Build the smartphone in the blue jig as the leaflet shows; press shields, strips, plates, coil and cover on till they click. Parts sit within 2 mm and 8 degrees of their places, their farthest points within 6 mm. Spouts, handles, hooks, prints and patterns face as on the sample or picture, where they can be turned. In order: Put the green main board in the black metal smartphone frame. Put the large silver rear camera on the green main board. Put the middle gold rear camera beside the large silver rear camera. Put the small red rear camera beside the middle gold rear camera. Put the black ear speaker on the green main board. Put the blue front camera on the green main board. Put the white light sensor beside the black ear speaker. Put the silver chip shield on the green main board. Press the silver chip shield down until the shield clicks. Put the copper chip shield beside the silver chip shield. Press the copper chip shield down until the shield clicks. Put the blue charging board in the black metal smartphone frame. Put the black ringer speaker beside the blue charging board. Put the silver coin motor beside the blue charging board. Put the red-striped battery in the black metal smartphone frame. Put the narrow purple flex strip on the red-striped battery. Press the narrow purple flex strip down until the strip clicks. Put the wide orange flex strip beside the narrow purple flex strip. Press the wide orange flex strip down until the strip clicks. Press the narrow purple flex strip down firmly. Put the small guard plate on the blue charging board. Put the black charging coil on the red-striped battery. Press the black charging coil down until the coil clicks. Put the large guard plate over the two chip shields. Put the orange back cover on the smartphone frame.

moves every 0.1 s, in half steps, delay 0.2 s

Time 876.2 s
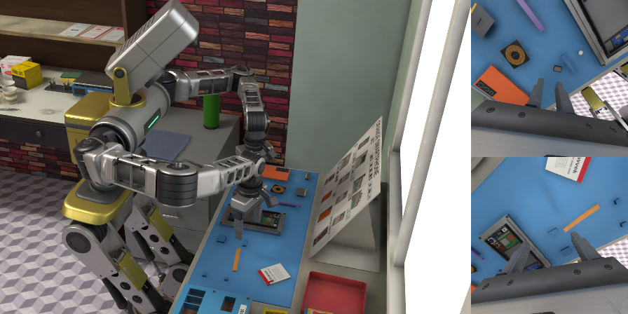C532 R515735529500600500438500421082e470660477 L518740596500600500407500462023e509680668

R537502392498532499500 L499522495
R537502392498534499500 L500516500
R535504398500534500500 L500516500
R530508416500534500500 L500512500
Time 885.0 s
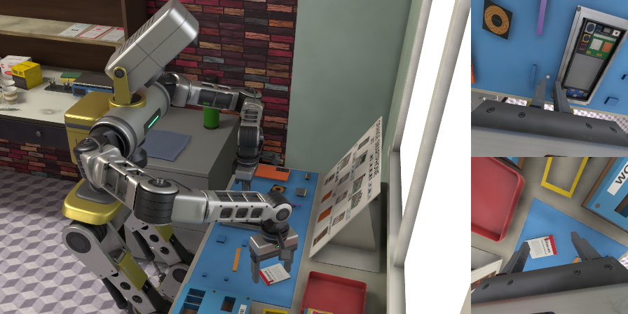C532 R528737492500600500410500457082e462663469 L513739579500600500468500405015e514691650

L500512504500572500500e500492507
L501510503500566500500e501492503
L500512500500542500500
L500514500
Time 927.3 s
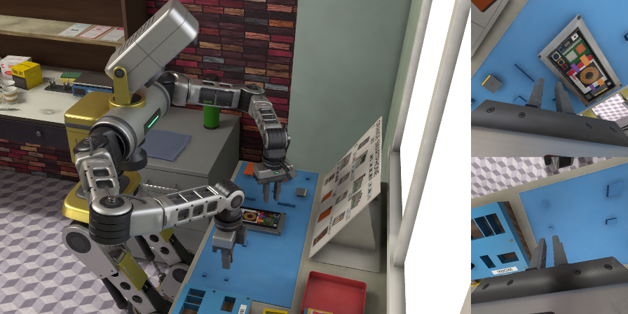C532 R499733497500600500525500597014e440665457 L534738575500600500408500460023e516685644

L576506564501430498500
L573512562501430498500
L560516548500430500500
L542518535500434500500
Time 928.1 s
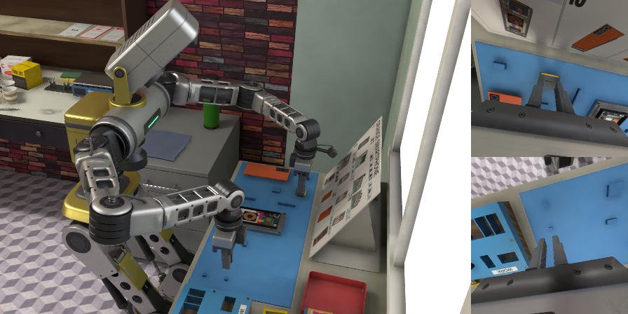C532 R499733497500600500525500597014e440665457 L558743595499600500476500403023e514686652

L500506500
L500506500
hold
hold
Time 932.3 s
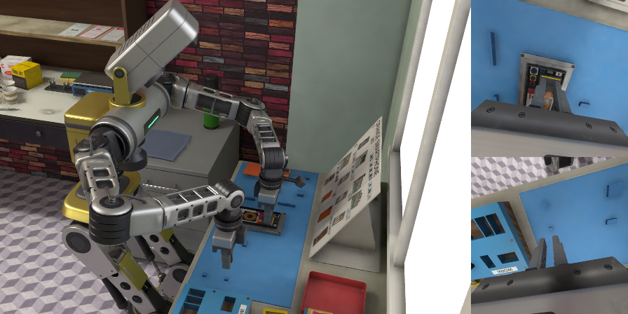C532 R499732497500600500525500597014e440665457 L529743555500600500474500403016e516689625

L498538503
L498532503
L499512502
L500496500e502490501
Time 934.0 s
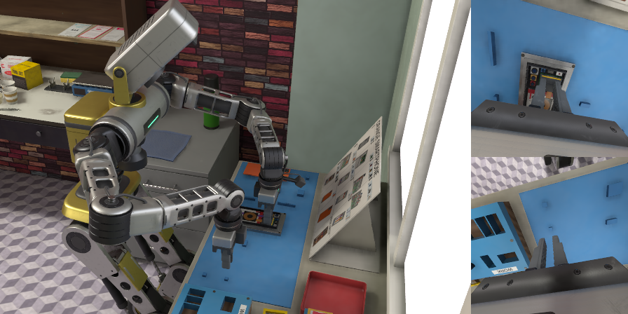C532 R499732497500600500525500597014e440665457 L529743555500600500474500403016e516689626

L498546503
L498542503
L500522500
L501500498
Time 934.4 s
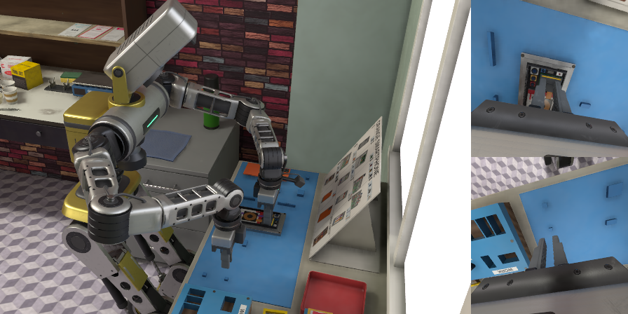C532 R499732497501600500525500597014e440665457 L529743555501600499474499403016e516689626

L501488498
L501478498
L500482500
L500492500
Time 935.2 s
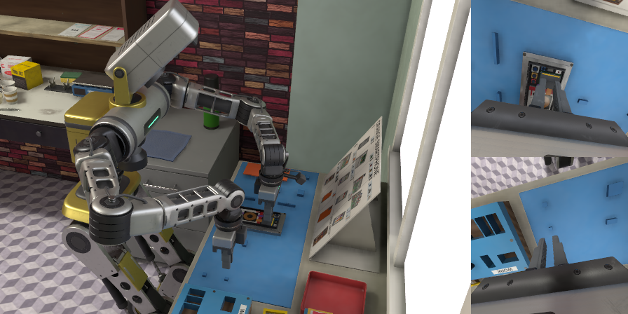C532 R499732497500600500525500597014e440665457 L529740555500600500474500403016e516688625

L505490609500500500540
L504494618500500500527
L503500624
L504502627
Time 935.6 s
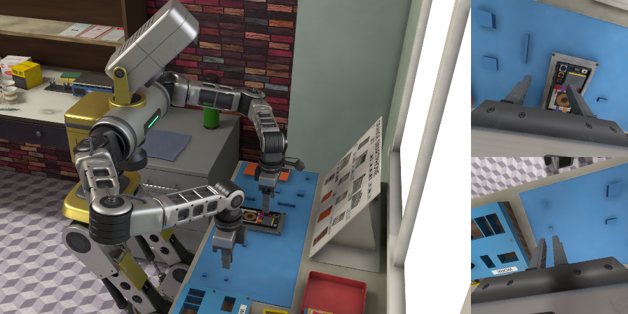C532 R499733497500600500525500597014e440665457 L530738572500600500474500403082e517687639

L504504627
L503504624501502503500
L503506624e444482602
L504512622
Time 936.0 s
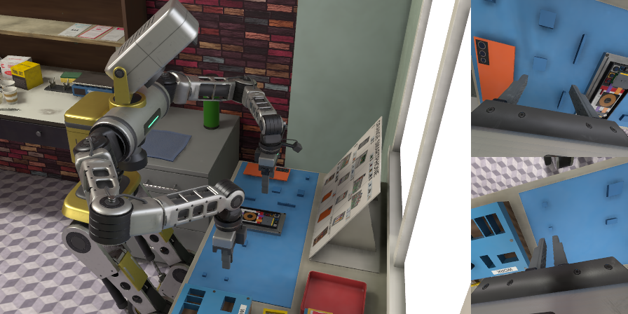C532 R499733497500600500525500597014e440665457 L531738602500600500474500403083e507686670

L503516599
L501520570
L501520538
L501518514
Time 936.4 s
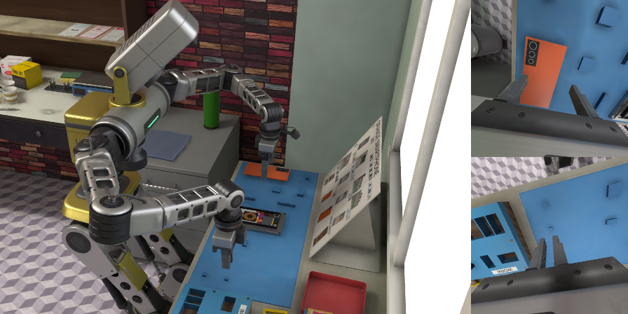C532 R499733497500600500525500597014e440665457 L532741621500600500474500404083e498684684

L502514501501500498500
L501512498
L499510497
L500506500
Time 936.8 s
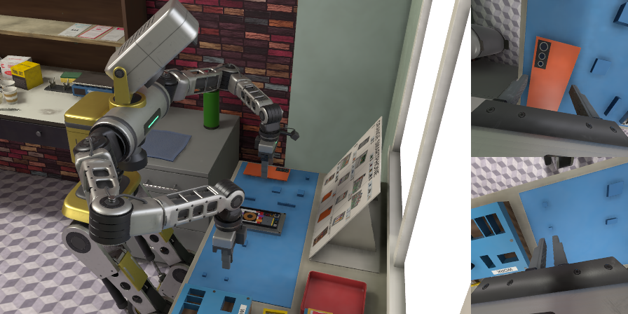C532 R499733497500600500525500597014e440665457 L532744624500600500473500404083e495684686

L500504500
hold
hold
hold
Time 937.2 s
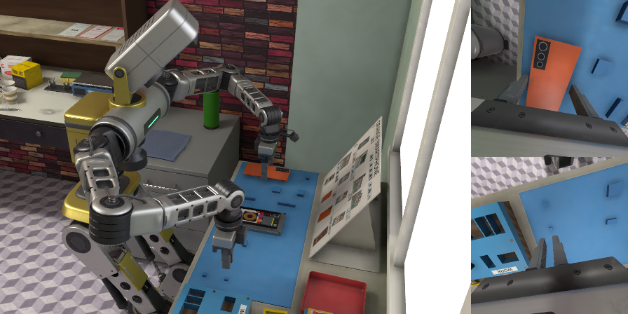C532 R499733497500600500525500597014e440665457 L532746624500600500473500404083e495685686

L500500500500500500488
hold
hold
hold
L501494498
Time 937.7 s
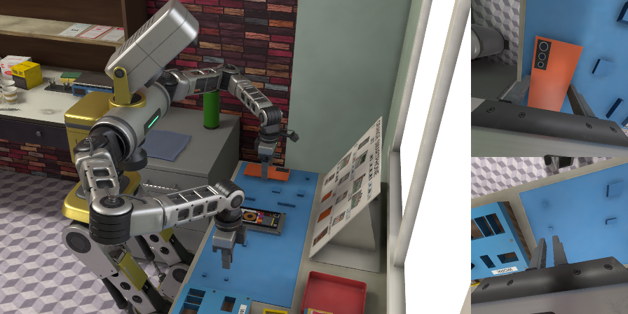C532 R499733497500600500525500597014e440665457 L532746625500600500474500404073e495685686

L501488498
L497478482
L490472453
L486472420
L481478397
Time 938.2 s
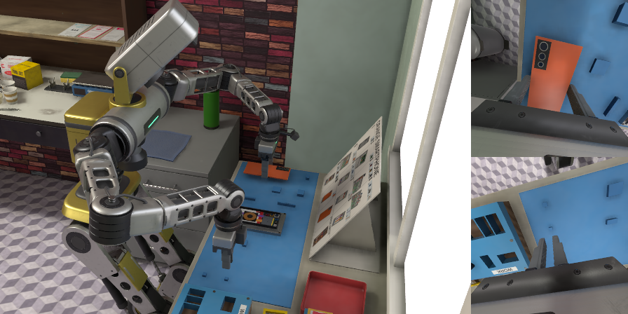C532 R499733497500600500525500597014e440665457 L531742622500600500474500404073e498684684

L478486386e557508417
L479492384500498500500e553504411
L479496384
L477498383
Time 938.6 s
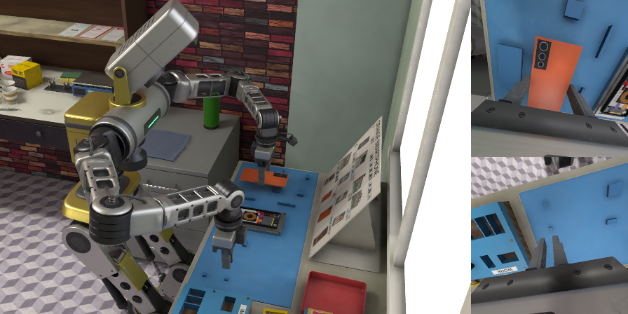C532 R499733497500600500525500597014e440665457 L528738603500600500473500404073e506686672

L477500383
L479504384
L482508395
L483512417498498499500
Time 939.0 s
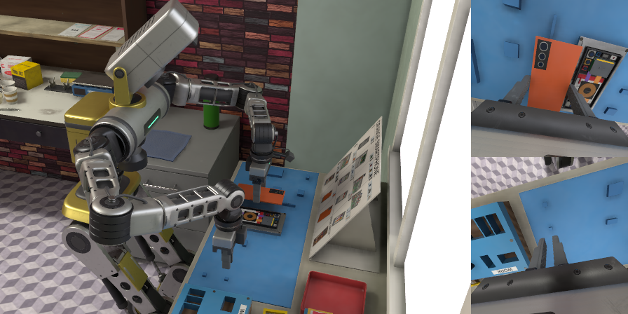C532 R499733497500600500525500597014e440665457 L522738575500600501474501403073e516688643

L489514447
L497516477e499502481
L500512496
hold
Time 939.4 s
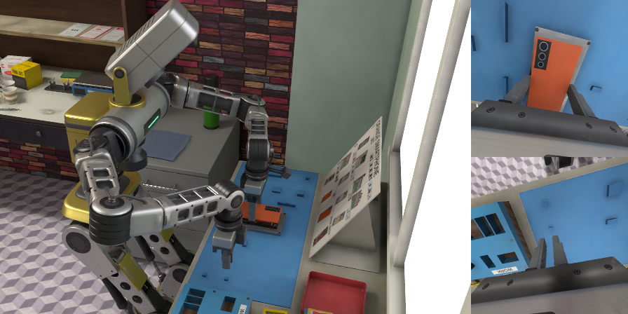C532 R499733497500600500525500597014e440665457 L519740560500600500475500403073e516690632

hold
hold
L500502500500502500500
L499504502500504500500
L499504502500504500500
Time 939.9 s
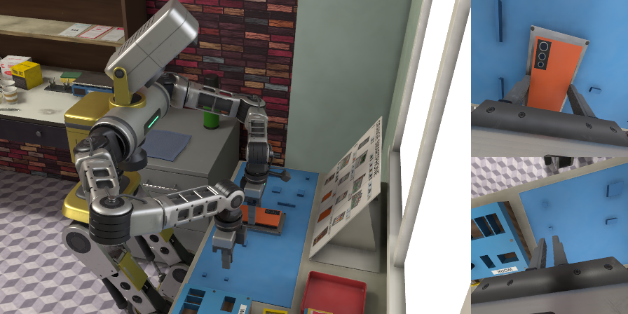C532 R499733497500600500525500597014e440665457 L519742560500600500475500403073e516690632

L500502500
L500502500
hold
L500500500
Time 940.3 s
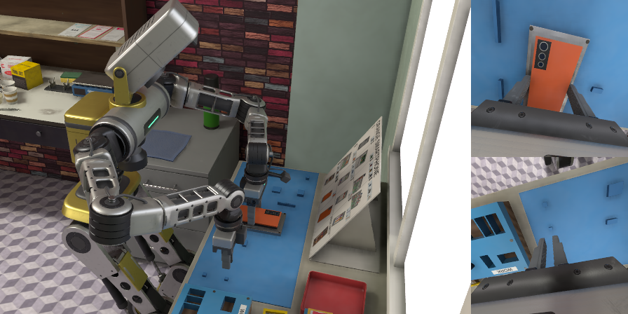C532 R499733497500600500525500597014e440665457 L519742560500600500473500404073e516690632

hold
L500500500500500500503
hold
L500498500
L500494500
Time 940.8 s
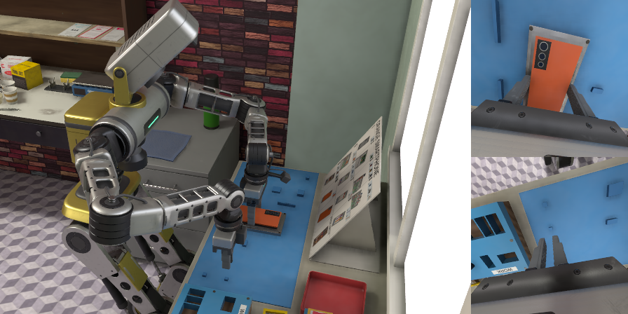C532 R499733497500600500525500597014e440665457 L519742560500600500473500404076e516690632

L500490500
L500492500
hold
hold
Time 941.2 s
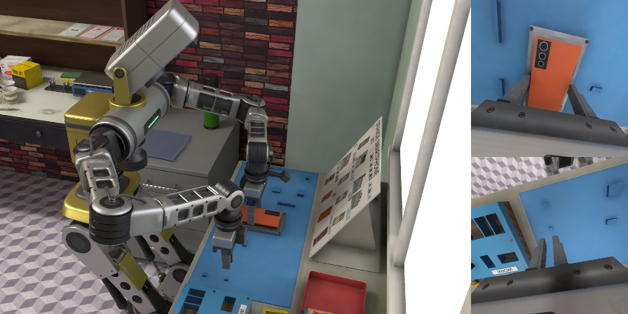C532 R499733497500600500525500597014e440665457 L519741560500600500473500404076e516690632

hold
L501500498500500500468
hold
L500500500
hold
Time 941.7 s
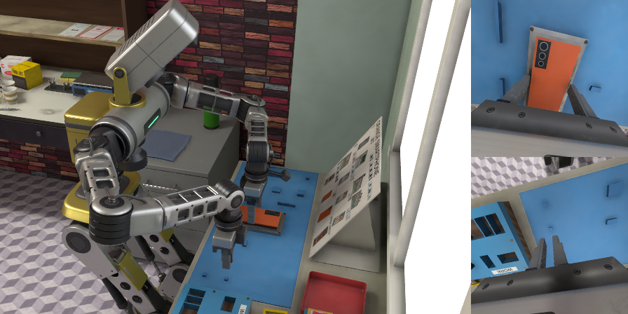C532 R499733497500600500525500597014e440665457 L519741560500600500473500404062e516690632

L500504500
L500510500
L499514502
L499518502
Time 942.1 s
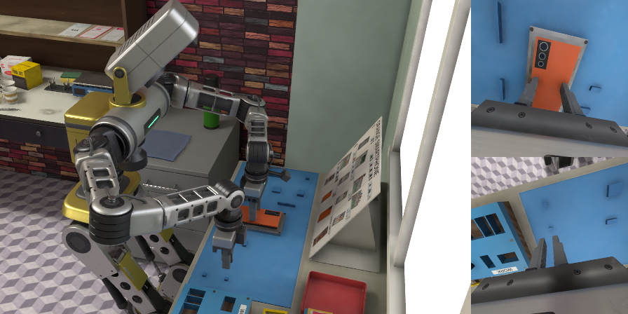C532 R499733497500600500525500597014e440665457 L519741560500600500473500404044e516690632

L498528503
L498536503
L497540505
L497544505
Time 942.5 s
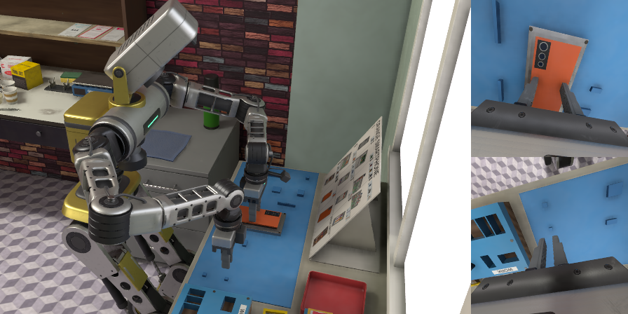C532 R499732497501600500525500597014e440665457 L519742560501600499473499404044e516690632

L498534503
L498514503
L499506502
L499504502
hold
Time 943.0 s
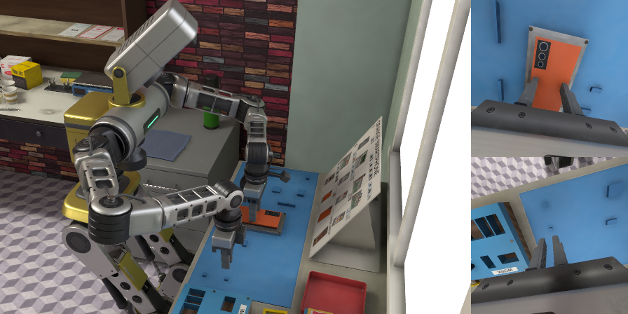C532 R499733497500600500525500597014e440666457 L519742560501600500473500404044e516690632

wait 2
L498504503
L496504502
L494504503
hold
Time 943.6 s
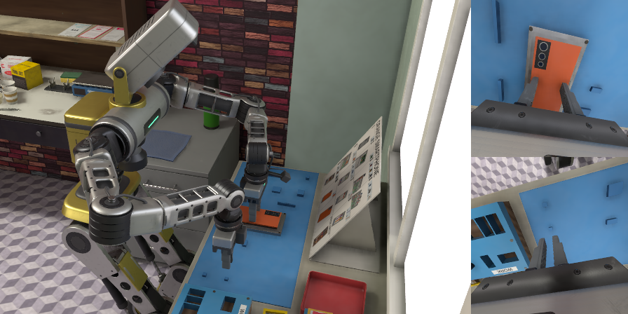C532 R499733497500600500525500597014e440665457 L519742560501600500473500404044e516690632

hold
hold
L496504502
L495502501
L495500501
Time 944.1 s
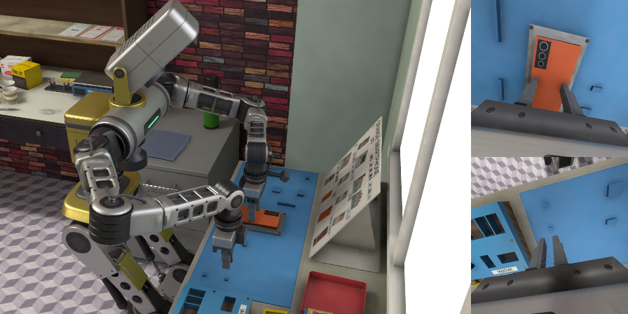C532 R499733497500600500525500597014e440665457 L519742560501600500473500404044e516691632

L497496501
hold
L500496500
hold
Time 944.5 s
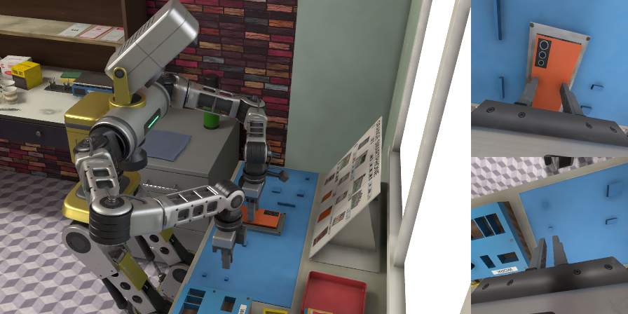C532 R499733497500600500525500597014e440665457 L518741560500600500473500404044e516690632

L500500500500498500500
hold
hold
L501478519500500500536
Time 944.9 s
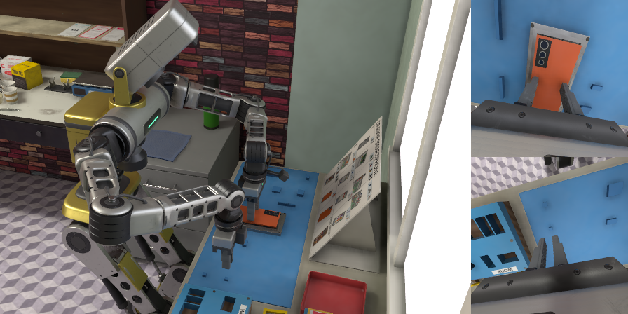C532 R499733497500600500525500597014e440665457 L518741560500600500474500403044e516690632

L503452539
L504436565e504466562
L503434583e498466580
L505450593e491472589
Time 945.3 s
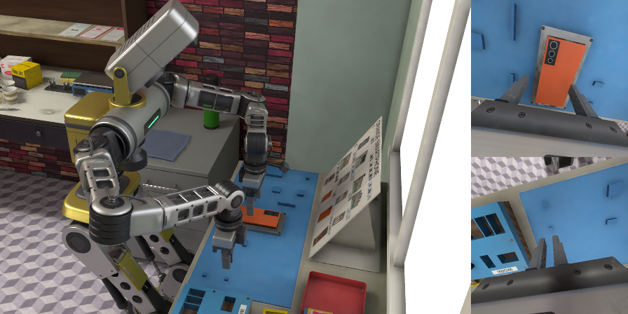C532 R499733497500600500525500597014e440665457 L518733568501600500474500403080e517686640

L505470593
L505484588
L503486583
L502486568
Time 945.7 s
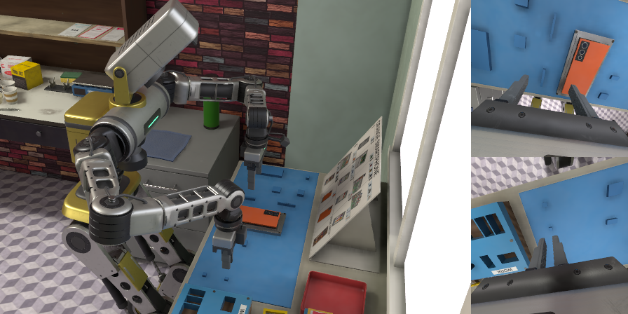C532 R499733497500600500525500597014e440665457 L520725587501600500474500403080e513682658

L503486550
L503490527
L501496510
hold
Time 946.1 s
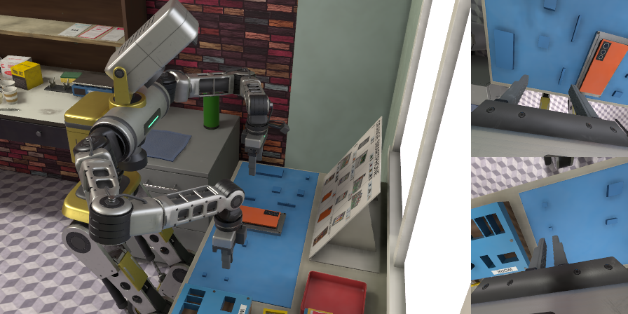C532 R499733497500600500525500597014e440665457 L520723598501600500474500403080e510681667

hold
hold
hold
hold
